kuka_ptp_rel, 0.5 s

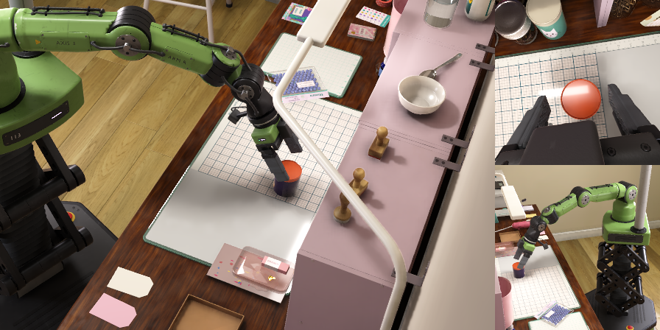R joints -43 77 -4 42 5 33 13, 547 416 91, 44 21 -87, 43 -90 0, 84. Torso joints 214. Camera 1340 -579 1431, -46 50 -73, 69 72 6

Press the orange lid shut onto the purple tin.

PTP_REL {A1 -2.14, A2 -17.18, A3 1.34, A4 30.87, A5 1.78, A6 -13.53, A7 1.19}
